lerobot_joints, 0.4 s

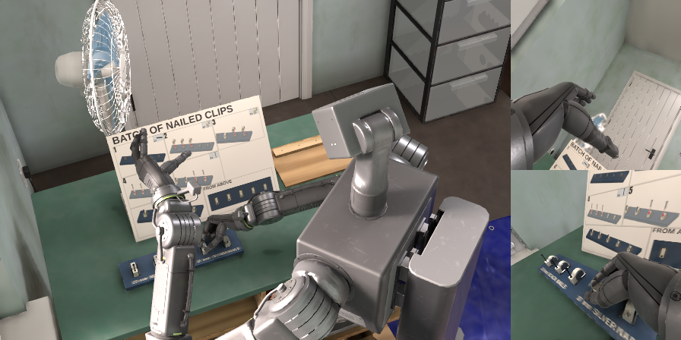R joints 17 35 -48 98 10 -30 99, 516 -78 45, 21 75 -63, 94 -33 -8, 5, tips 12 25 105, 13 49 106, 6 37 61, -8 34 54, -18 33 49. L joints 40 32 -25 135 29 -46 100, 482 36 525, 28 -96 -5, -89 -24 -38, 81, tips 13 10 103, 18 -89 104, 3 -89 105, -11 -90 102, -24 -88 86. Torso joints 760. Base. Camera -256 835 1550, 38 -58 -72, -86 -51 -4
{"right_j1.pos": 16.5, "right_j2.pos": 35.3, "right_j3.pos": -48.5, "right_j4.pos": 97.6, "right_j5.pos": 9.8, "right_j6.pos": -29.7, "right_j7.pos": 99.2, "right_grip.pos": 7, "right_thumb_x.pos": 12.4, "right_thumb_y.pos": 24.8, "right_thumb_z.pos": 104.8, "right_index_x.pos": 13.1, "right_index_y.pos": 48.6, "right_index_z.pos": 106.5, "right_middle_x.pos": 5.6, "right_middle_y.pos": 36.8, "right_middle_z.pos": 61.2, "right_ring_x.pos": -7.9, "right_ring_y.pos": 33.7, "right_ring_z.pos": 54.5, "right_little_x.pos": -18.1, "right_little_y.pos": 32.9, "right_little_z.pos": 48.8, "left_j1.pos": 40.1, "left_j2.pos": 32.3, "left_j3.pos": -24.9, "left_j4.pos": 135.4, "left_j5.pos": 28.6, "left_j6.pos": -46.5, "left_j7.pos": 99.7, "left_grip.pos": 100, "left_thumb_x.pos": 12.6, "left_thumb_y.pos": 10.3, "left_thumb_z.pos": 103.3, "left_index_x.pos": 17.8, "left_index_y.pos": -89.0, "left_index_z.pos": 104.3, "left_middle_x.pos": 3.3, "left_middle_y.pos": -89.5, "left_middle_z.pos": 105.3, "left_ring_x.pos": -10.6, "left_ring_y.pos": -90.1, "left_ring_z.pos": 102.1, "left_little_x.pos": -23.6, "left_little_y.pos": -87.9, "left_little_z.pos": 85.7, "t1.pos": 760.0, "forward.pos": 0.0, "left.pos": 0.0, "turn_left.pos": 0.0}

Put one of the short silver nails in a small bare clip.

{"right_j1.pos": 16.5, "right_j2.pos": 35.3, "right_j3.pos": -48.5, "right_j4.pos": 97.6, "right_j5.pos": 9.9, "right_j6.pos": -29.7, "right_j7.pos": 99.2, "right_grip.pos": 11, "right_thumb_x.pos": 12.4, "right_thumb_y.pos": 23.6, "right_thumb_z.pos": 104.1, "right_index_x.pos": 12.8, "right_index_y.pos": 56.3, "right_index_z.pos": 104.8, "right_middle_x.pos": 5.4, "right_middle_y.pos": 36.6, "right_middle_z.pos": 61.5, "right_ring_x.pos": -7.9, "right_ring_y.pos": 33.7, "right_ring_z.pos": 55.1, "right_little_x.pos": -18.1, "right_little_y.pos": 32.9, "right_little_z.pos": 49.8, "left_j1.pos": 40.1, "left_j2.pos": 32.3, "left_j3.pos": -24.9, "left_j4.pos": 135.3, "left_j5.pos": 28.6, "left_j6.pos": -46.4, "left_j7.pos": 99.7, "left_grip.pos": 100, "left_thumb_x.pos": 12.6, "left_thumb_y.pos": 10.3, "left_thumb_z.pos": 103.3, "left_index_x.pos": 17.8, "left_index_y.pos": -89.0, "left_index_z.pos": 104.3, "left_middle_x.pos": 3.3, "left_middle_y.pos": -89.5, "left_middle_z.pos": 105.3, "left_ring_x.pos": -10.6, "left_ring_y.pos": -90.1, "left_ring_z.pos": 102.1, "left_little_x.pos": -23.6, "left_little_y.pos": -87.9, "left_little_z.pos": 85.7, "t1.pos": 760.0, "forward.pos": 0.0, "left.pos": 0.0, "turn_left.pos": 0.0}
